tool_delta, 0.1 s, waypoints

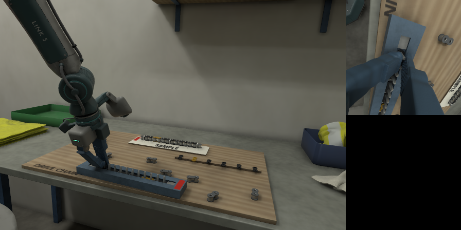R -195 295 637, 12 94 32, 32 -34 89, 4. Base. Camera 345, 1 22 98, 100 -5 0

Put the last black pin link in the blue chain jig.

R501500502500500500507 B500501500
